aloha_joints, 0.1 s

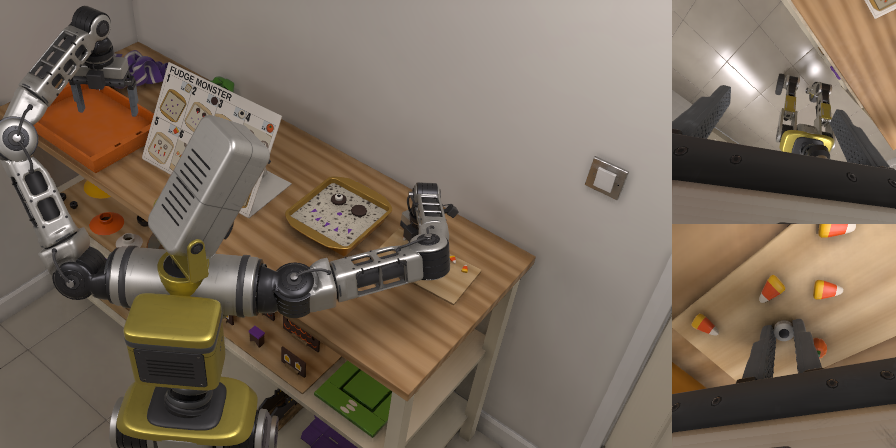R joints 103 71 -119 76 -82 75 -125, 444 -502 23, 0 0 -100, -78 -62 0, 21. L joints 157 29 -128 66 140 -115 29, 396 240 454, 0 0 -100, 0 -100 0, 110. Torso joints 390. Base. Camera -1020 -341 1477, 73 3 -68, 8 -100 4
[2.736, 0.499, -2.232, 1.149, 2.444, -2.011, 0.505, 1.00, 1.806, 1.237, -2.073, 1.330, -1.429, 1.317, -2.187, 0.19, 0.390, 0.000, 0.000, 0.000]

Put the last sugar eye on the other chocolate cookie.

[2.737, 0.500, -2.232, 1.150, 2.444, -2.010, 0.505, 1.00, 1.838, 1.243, -2.058, 1.339, -1.435, 1.361, -2.182, 0.12, 0.390, 0.000, 0.000, 0.000]
